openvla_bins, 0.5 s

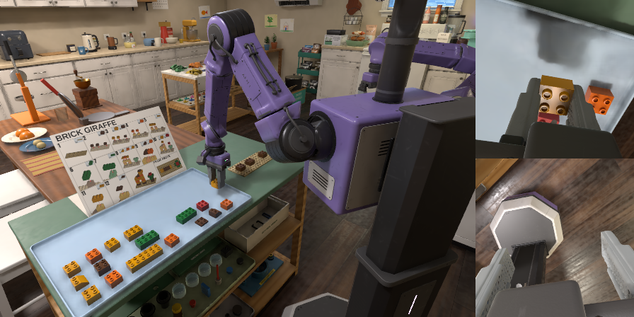R 507 -201 1077, 2 89 46, 94 -17 29, 94. L -75 86 1028, 1 88 47, 79 28 -54, 31. Base. Camera 618, -2 -89 -46

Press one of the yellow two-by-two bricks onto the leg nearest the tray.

128 128 128 128 128 128 255 163 87 197 129 133 131 58 128 128 128
